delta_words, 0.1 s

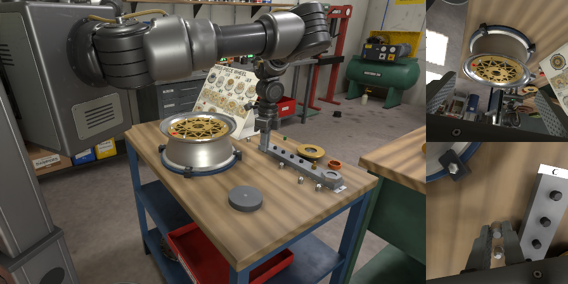R 186 415 832, 0 100 1, 53 -1 85, 16. L -269 171 1072, 44 77 -46, 72 0 69, 110. Base. Camera 477, 0 43 90, 100 1 0

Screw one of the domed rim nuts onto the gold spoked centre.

R left 27 up 49 near 5 tipnear 1 ccw 14 close 16 L right 0 B500500500
